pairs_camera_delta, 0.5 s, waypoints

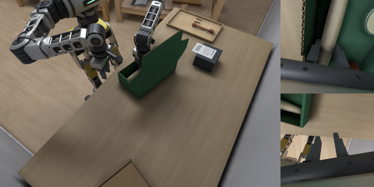R -152 -89 814, 0 54 84, -28 81 -52, 30. L 15 -134 1005, 0 54 84, 68 61 -40, 31. Base. Camera 1696, 0 -54 -84

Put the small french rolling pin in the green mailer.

L: position x=+0 y=+0 z=+0 rotation rx=+0.0 ry=+0.0 rz=+0.0 grip=+15
